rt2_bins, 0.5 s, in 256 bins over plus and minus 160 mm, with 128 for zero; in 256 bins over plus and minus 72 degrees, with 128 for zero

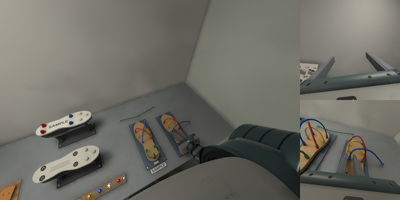R 357 -337 879, 85 0 -53, 4 -100 6, 21. L 429 511 1355, 99 -9 -7, -7 -96 28, 128. Base. Head -27 49. Camera 120 -34 1601, 59 -30 -75, -45 -89 0

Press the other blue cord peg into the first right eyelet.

0 109 121 139 122 130 128 212 128 128 128 128 128 128 0 128 128 128 128 128
